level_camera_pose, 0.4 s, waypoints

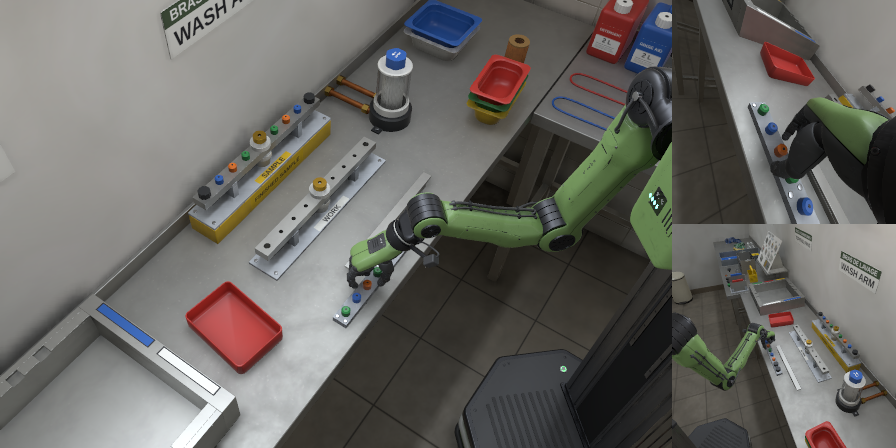R 83 1152 751, 0 100 0, -99 0 -11, 24, tips 15 19 124, 15 74 126, 6 43 74, -10 40 66. Base. Camera 1183, 1 79 62, 100 -1 0
R521788438500600500401500489024t500500500i500500500m500500500r500500500 B500500500

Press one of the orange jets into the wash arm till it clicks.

R520788438500600500401500489024
